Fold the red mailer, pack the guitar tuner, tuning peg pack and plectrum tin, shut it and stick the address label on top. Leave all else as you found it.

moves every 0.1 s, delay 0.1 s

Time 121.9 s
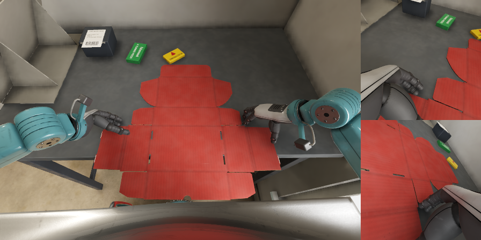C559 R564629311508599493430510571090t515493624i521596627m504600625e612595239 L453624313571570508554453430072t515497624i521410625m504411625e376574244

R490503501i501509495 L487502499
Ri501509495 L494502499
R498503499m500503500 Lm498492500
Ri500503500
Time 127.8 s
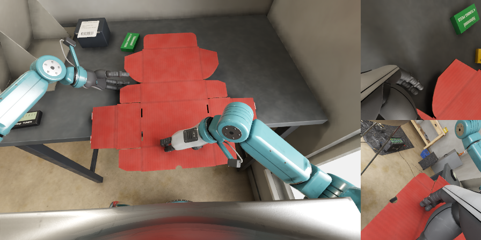C559 R504633298497598521400498493094t514492624i521601626m504602625e587607255 L458619357596521517526410465073t515497624i521409625m504409625e396584269

L535500505501502501500
R501498501501500500500t501500500 L533500504501502502500
R502485509507500501500 L520499502
R503473519514501501500t501498500i500502500m500501501 L507500500
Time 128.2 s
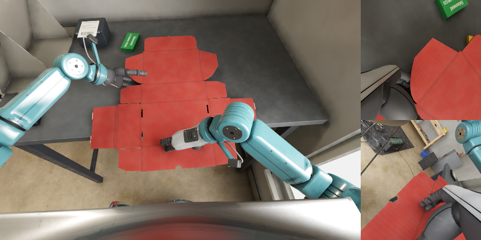C559 R505631299496597524400498493094t515492624i521601626m504601625e587607256 L470618358596523515527411463073t515497624i521409625m504409625e402585274

R504477529517501501500m500502500
R506490534518500501500m500502500 L500500500
R507503532517500501500t500499500
R505511525515500501500m500501500e505502490
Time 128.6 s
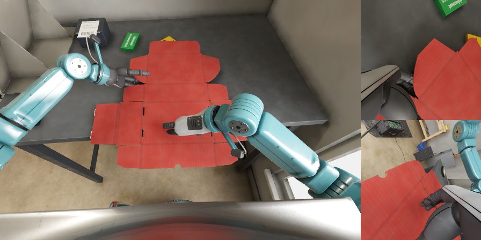C559 R507625313495588548400498494096t516490624i521601626m504603625e590605258 L470619358596523515527411463073t515497624i521409625m504409625e402585274

R503519513511500501500
R500523504507500501500
R500516499i500502499
R501513500t501500500
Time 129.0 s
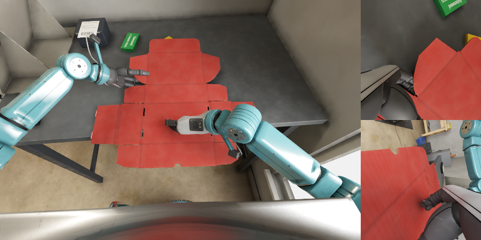C559 R507630317493581558400496493096t512489623i518601625m504604625e591606253 L470618358596523515527411463074t515497624i521408625m504409625e402585274

Rt503504501i503499500m500498500
Rt503509502i503497501m500497500 Li500502501
Rt503512503i503496501m500496500 L501499501500501500500
Rt504511503i503498501m500498500 L509497500502503500500i500503501
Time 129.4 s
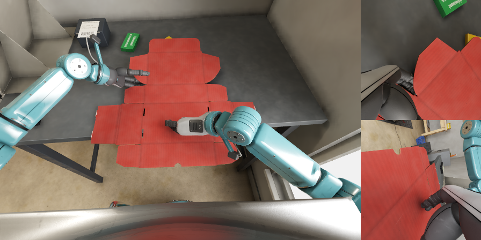C559 R507630317493581558400496493096t511488623i518600626m504601625e591606253 L470618358596522515526411463074t515497624i521407626m504409625e402585274

R502511502t504508503i503499501m500501500 L516494498505505500500
R502511501498501498500t504506502i504501500 L513493494509507500500i500504500
R502512501498502498500t504505502 L507492490513509498500
R502512501t504506502 L504492487515510497500i500505500
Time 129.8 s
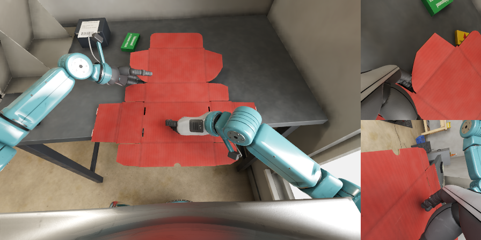C559 R508630317494581558400496495096t510490623i517600626m504602625e591606252 L473615356597521508522417450075t515497624i521407625m505408625e401586273

R502512501498502498500i504500500 L503492487515510497500m499502500e490503486
R503512501t505504502 L502493487515510497500e490503486
R503512501498502497500i504501500m500501500 L502493486515510496500i500506500
Rt506502501 L501494484516509497500m498502500
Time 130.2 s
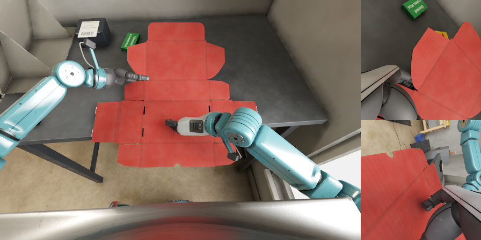C559 R508630317494581559400496496096t508491623i517601625m504602625e591607252 L473612351599517499511430429074t515497624i521407625m505409625e397587267

Ri504501500 L501495481516507498500i499507501
Rt507501501 L501496480516506498500i499508501
L502497481516507498500
R502515504499502497500t507501501i503501500m500501500 L503498481516508498500i500509501m499502501
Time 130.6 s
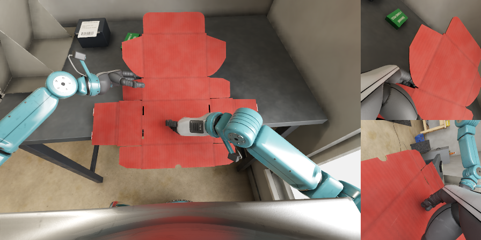C559 R508629316494581558400496496096t508490623i519602625m504603625e591606252 L471609344598517494503450413074t515497624i521407625m504409625e394590260

L503499480516508499500
R503515505500502497500 L502501479516508501500i500510501
R502515505501502497500t508500501 L502503478515509502500i500511501
R502514504501502497500 L501503479515509502500i501511501
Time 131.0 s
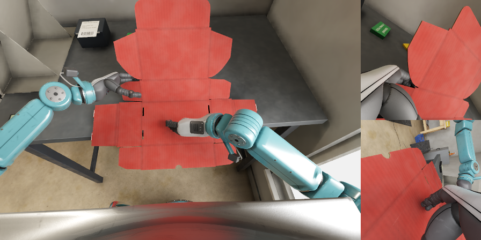C559 R508630316494579560400496495096t508491623i519603625m504603625e591606251 L471608336597521488494473404073t515497624i521409625m503410626e393593252

R502513503501502497500 L499503480515509503500m500501500
R502513503503503498500 L498505477515510504500
R502513502506503498500 L497508474515510506500
R502513502507502498500 L496512472514510507500i500505500m501500499
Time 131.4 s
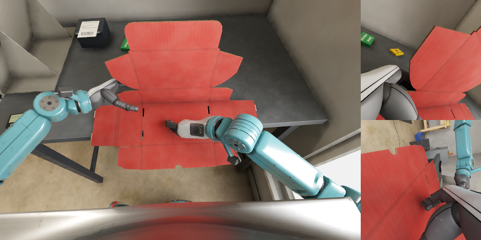C559 R508630316494575566400495496096t508491623i518605624m504603625e592607247 L470610326593531481482494402071t515497624i522413626m503409626e392595245

R502513502508502498500 L496515471513510508500i500503500
R502512501509502498500 L495519474512511510500i499501500
R502510500509502498500i503498501 L495519480509510509500i499500500
R502509501505502498500 L490507500503501502500i499499500m500504500
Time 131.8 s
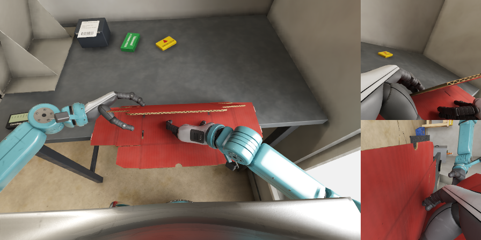C559 R508631316493565576400495496096t509492624i518606624m504603625e593608242 L468617316585546475468508406072t515497624i521415626m505406625e391595239

R501509501 L483495518498492493500i500496500
L474493527498489489500i500495500m500505500
L468498526500489488500m500504500
L463505522504490490500
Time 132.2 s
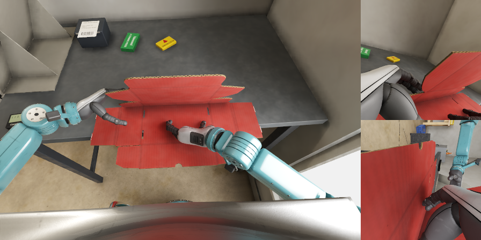C559 R508631316494563577400495496096t509491624i518606624m504603625e592608240 L458615325593534486482511402072t515497624i521410626m505410625e393597238

L463509515507491491500t500499500m499501500
L473509498511493492500
R501506502 L487507479514494493500t500498500
R500495505492502497500 L502504462516495495500t500497500i500499500m500501500e518512457
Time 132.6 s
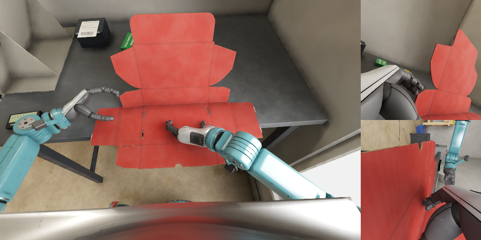C559 R508631316494563577400495496096t510491624i518606624m504603625e592608240 L447618325597523501494527404071t515496624i521410626m504411625e401603232

R498484508485501497500 L512501452518496497500t500493500i500502500m500503500
R495484511482501497500 L515500448518497497500t500498500i500500499m500502500
R493491511481500498500t501499500 L516500447518498497500t500498500i500503499m500503500
R491497512481500498500 L517502447518498497500i500503500
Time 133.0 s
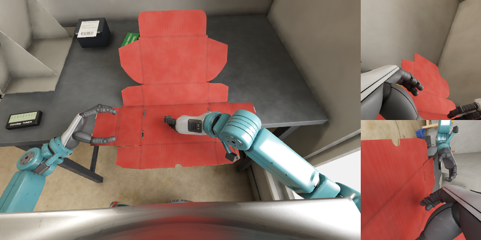C559 R506627319497580560400498497096t515490624i521603625m504603625e588607254 L452617304598517512501551414065t515492624i521411625m504413625e412607211

R491498514481500498500 L518506450518497497500t500495500i500502500
R491499514481500499500 L519514456518495498500t500498500i500503500m500502500e537500471
R491499514481500499500 L520522464517492498500t500497500i500503500e537501481
R492502513482500499500 L522530473515490498500t500489499i500509500m500505499
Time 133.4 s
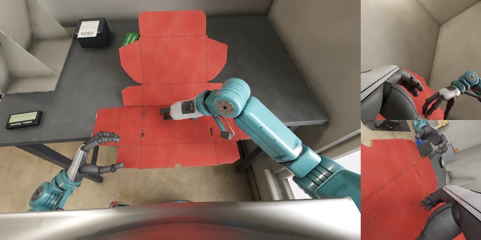C559 R503627324498593536400499498096t515490624i521603625m504603625e580603268 L459622285597510524510571430060t515490624i521415625m504415625e427607197

R493506512484500499500 L521534482513489499500t500497500i500504500m500504500
R495515507490500499500 L514523491508493500500t500493500i500505500
R498520503 Lt500503500i501500500
R500516500
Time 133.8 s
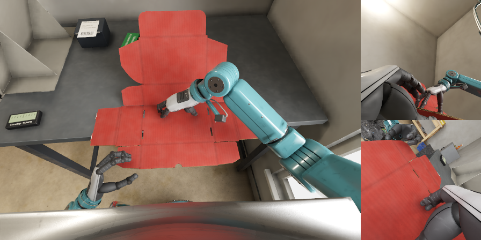C559 R500630327498598521400498497096t515489623i521603625m504603625e575601274 L465631281593505535518579441048t515483624i521420625m504419625e437609198

Li500499500
Rt501502501i501500500
Rm501501500
Ri501501500m501502500
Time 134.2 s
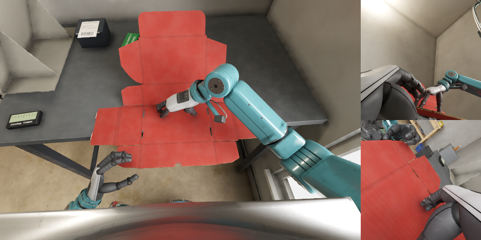C559 R500630327497598522400498498096t514488623i520603625m504603625e575602274 L465632281594505535518579441052t515486624i521420625m504419625e437609199

R502514500t502503501
Rt502504501 L500501502
L499501503
Ri502501500
Rt503505502
hold
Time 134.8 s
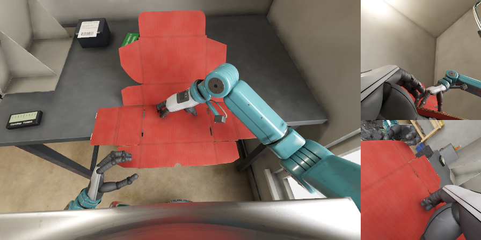C559 R500630327498598522400498498096t514488623i520603625m504604625e575602274 L465632281594505535518579441052t515486624i521420625m504419625e437609199

Rt503506502
hold
Rt503506502m501501501
R500501501500500500500i502501500
hold
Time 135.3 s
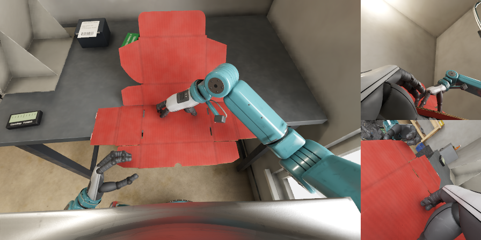C559 R500630327498598522400498498096t515490624i521604625m504605626e575601274 L465632281594505535518579441052t515486624i521420625m504419625e437609199

R499502501t503505502
Rm499499499
hold
R500504500500500500500i499499500
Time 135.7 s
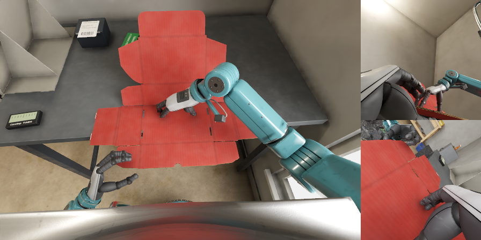C559 R500630327498598522400498498096t516491624i522604625m504604625e575601274 L465632281594505535518579441052t515486624i521420625m504419625e437609198

R500511499499500499500t501504501 L500501500
R501516499 L500501499
R502517499
hold
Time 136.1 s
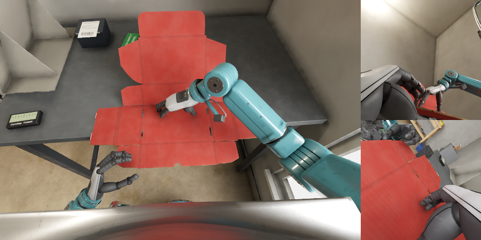C559 R500630328498598521400498498096t515489623i520604625m504604625e575601275 L465632281594505535518579441052t515486624i521420625m504419625e437609199

hold
Ri501499501
hold
R500501502500500500500t503506502
hold
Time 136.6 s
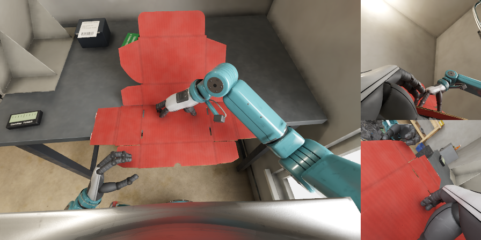C559 R500630327498598521400499498096t515490624i521604625m504604625e575601274 L465632281594505535518579441052t515486624i521420625m504419625e437609199

Ri501498501
hold
hold
Rt501503501 L509500516
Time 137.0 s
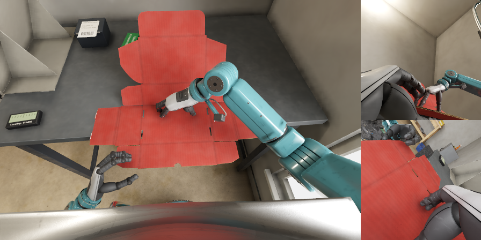C559 R500630328498598521400498498096t516492624i521603625m504604625e575601274 L465632281594505535518579441052t515486624i521420625m504419625e437609198

Rt501502501 L517499529499499500500
Rt500502501 L516491526493501499500
Ri500501500 L509483515486503498500t500499500
L503479508483504498500i500501500m500501500e482492483
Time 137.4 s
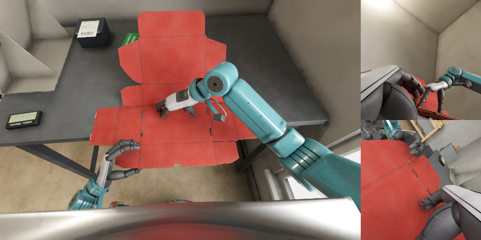C559 R500630327498598521400498498096t516491624i521603625m504604625e575601274 L471628290594507532517572433052t515487624i521420625m504419625e439610201

Rt500502501 L502479507483504499500t500500501i500502500m500503500e469490485
Rt500502501 L503482509483505500500t501495500m500501500e462491492
L504485511483506502500t502489500i500505500m500502500e462492500
Rt501502501 L505487513483506503500t502479497i500510499m500504499e461493507
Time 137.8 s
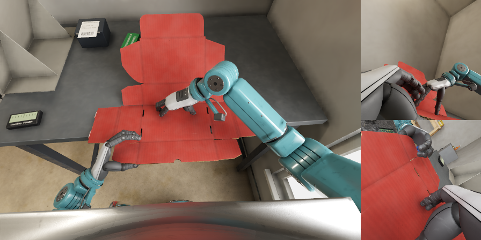C559 R500629328498598522400498498096t514490624i520603625m504604625e575601275 L472621293596515522511553416051t513487624i521422625m504421625e424606197

Rt502502501 L506488515484506503500t503479497i500511498m500505499e458493515
Ri503501500 L507489520485507505500t503476495i500511497m500506498e452492529
Rt504503501 L508491524486508507500t503485497i500504499m500502499
R500509496t506503501 L507492527487509509500t502488498
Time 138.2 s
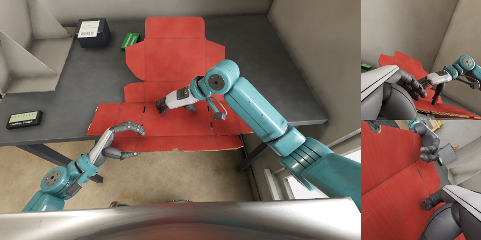C559 R500628329497597522400497498096t511489623i517604624m504604625e575601275 L474617299596526507498533406028t514474623i521435623m504427623e404602208

Rt508504502 L506494528489510510500t502495500i500496502m500498501
Rt508505502i505499500 L503498529493511511500t502489497i500501500m500501500
Rt509505502i506499500 L500504530497511512500t502489497m500501500
Rt508505502i506499501 L498510530500512513500t502486497i500504499
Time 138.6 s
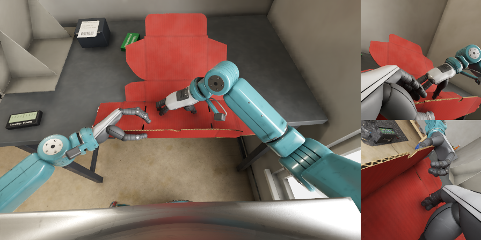C559 R500629328497598522400498498096t514489623i520604624m504604625e575601274 L476617309591541489479520404027t515472622i521434624m504427624e389594232

L497512526502511512500t502490498i500501500
L495504507502503503500t501494499
Ri501498500 L492495485501495493500t501498499i500499500
Ri500498500 L487492472500492488500t500502501i500498501
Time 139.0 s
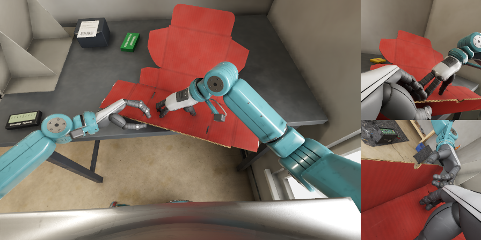C559 R500630328498598521400498498096t518491624i524604625m504604625e575601274 L474619312588545484473521406019t516465621i521435624m504427624e390594235

L481495471501493488500t500509502i500495501m500500501
Rt502503500i499499500 L474501474502496489500t499514504i500493502
Rt501503501i498498501 L468505477503499491500m500500501
Ri498496501 L463507484503500494500m500500501e505499477
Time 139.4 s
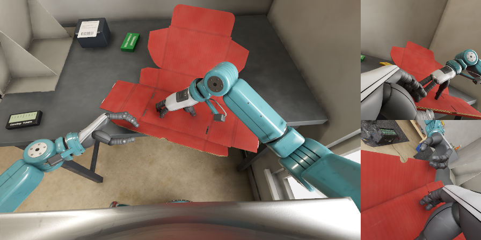C559 R500630328498598521400498497096t518491624i524603625m504604625e575601274 L463618301595531492483527405034t515476624i521428625m504427625e392596216

R502502498t500502501i498494502 L460507490503501496500t500503500e500497488
R514499489502499500500i498494501 L459508494502501497500e498497495
R525498481503499499500i498494501 L463509492501500497500e498497495
R521507484i499495501 L477510480498498498500
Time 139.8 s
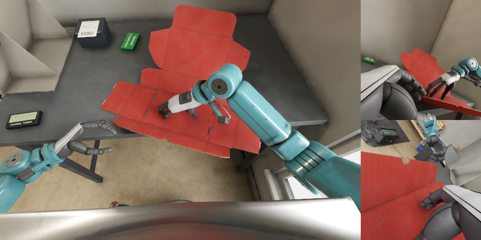C559 R505629323498597523400499496092t517493625i521597626m504604625e580602270 L447621297596526493484530406037t515479624i521428626m504427625e392594212

R509517493501500500500t499498499i500501500 L492514468495497500500
R503518498t498497499i501500501 L501516462494496500500
R503518499i502502500 L503515465494495500500
Rt500498499i503505498 L503509479
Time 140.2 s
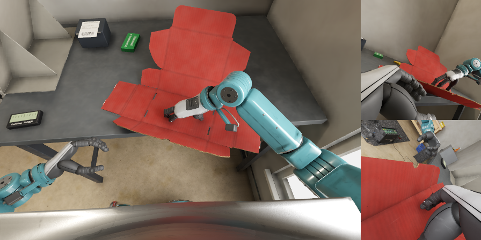C559 R506630322497597525400497497094t514491624i518597627m504604625e582603269 L445626283597526497491523403037t515479624i521428626m504427625e394591199

Ri503505498 L501504493498499500500
Rt503499500i504507498 L500501501
Ri505509497
Rt504499500i505510497
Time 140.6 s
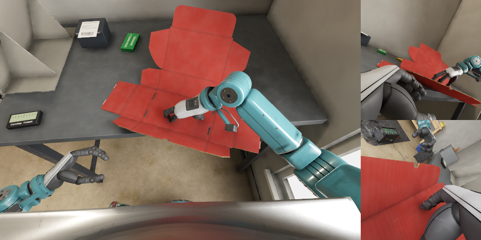C559 R506630322497597525400498497095t513490624i518597627m504604625e582603269 L445627281597526497492522403037t515479624i521428626m504427625e395590197

Rt504499500i506511497
Ri506511496 L497494511497502502500t500503500i500497500m500497500
Rt504499499i507511496 L493483528492505506500e467483529
Rt505499500 L489474542488508509500t500505500i500495500m500495500
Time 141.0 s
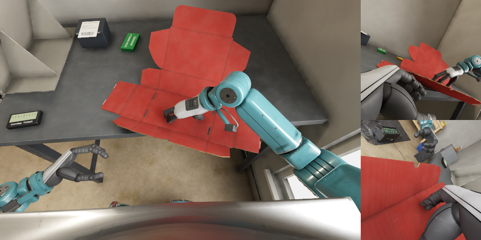C559 R506630322498597525400499497096t513490623i520603625m504604625e582603269 L444624286595529492487516402041t515481624i521426626m504425625e389587203

Rt506499500i507507498 L488472546486508509500m500497500
L490473546486507509500t500504500i500496500m500496500
Rt505500500 L491474547486505510500t500503500i500497500
Rt506501500i504502499 L493478548486502510500t500504500i500496500m500496500
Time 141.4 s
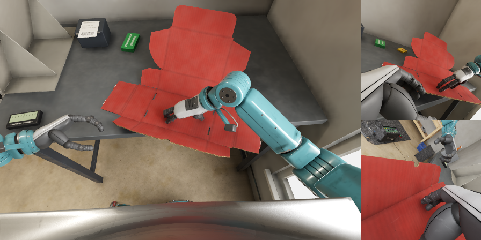C559 R506630322498597525400499497096t514489623i524609623m504604625e582603269 L440613304589539475476494403049t515485624i521421626m504421625e375575226

Ri502500500 L498484547487497509500
Rt507502500i502498501m500500501 L504491545488493509500t501504500i500496500m500496500
Rt507503500i501497501 L508497543489489508500
Rt507504500i501496501m501499501 L511502540491486508500t500503500i500497500m500497500
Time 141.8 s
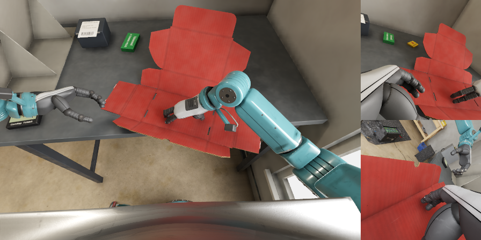C559 R506630322498597526400499497096t514489623i524609623m504604625e582603269 L440609322585545474485474405057t515489624i521417626m504417625e375573243

Rt509505501i500495501 L512505537492484507500
Rt509506502i500494502m501499501 L513506535493484507500t500503500i500497500m500498500
Rt510506502i499493502 L514507534493484507500i500498500
Rt509507502i499491503 L514507534493484507500t500503500i500498500m500498500
